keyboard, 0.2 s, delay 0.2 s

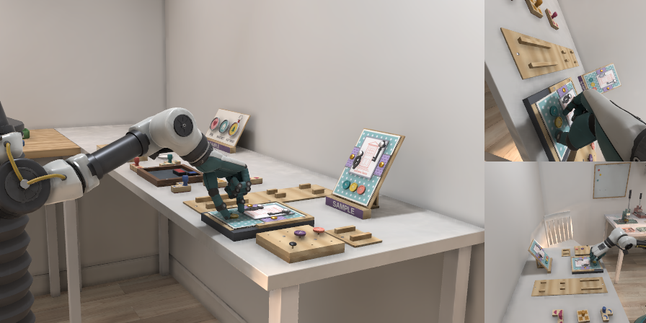R -15 338 1150, 32 93 -19, 62 -6 78, 19, tips 15 23 125, 15 71 126, 7 43 74, -10 40 66, -21 39 60. Base. Camera 379, 0 20 98, 100 -1 0

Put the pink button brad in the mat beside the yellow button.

> d30 r10 s18 i5 q2 l2
